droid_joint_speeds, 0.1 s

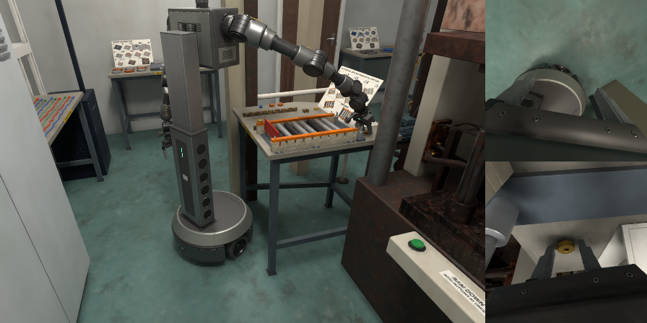R joints 54 53 -103 28 -19 17 107, 543 -736 880, 44 -16 -88, 34 94 0, 44. L joints 1 29 -122 45 15 -18 -146, -20 384 562, 0 0 -100, 98 17 0, 110. Torso joints 925. Base. Camera -1024 -1353 1549, 62 63 -48, 70 -71 -2

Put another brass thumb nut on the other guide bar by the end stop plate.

[-0.01, 0.01, 0.01, 0.01, 0.00, 0.00, 0.00, 0.81, 0.00, 0.00, 0.00, 0.00, 0.00, 0.00, 0.00, 0.00, 0.000, 0.000, 0.000, 0.00]
